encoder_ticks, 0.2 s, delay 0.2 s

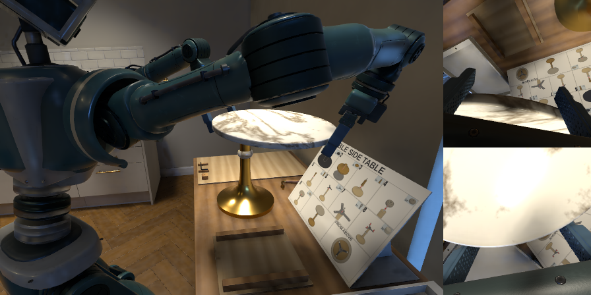R joints 12 108 -15 77 -50 99 -105, 328 -552 373, -1 39 -92, 100 0 -1, 102. L joints 95 -20 -71 73 88 -84 2, 333 -266 385, -1 -39 -92, 100 -3 1, 102. Torso joints 402. Base. Camera -228 -621 559, 79 51 -35, 53 -84 -4
2189,3278,1874,2923,1477,3175,854,102,3124,1819,1237,2882,3048,1088,2070,102,402,0,0,2048

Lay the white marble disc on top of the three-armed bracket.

2042,3300,2014,2905,1527,3168,864,100,3131,1828,1250,2843,3043,1097,2056,100,402,0,0,2048
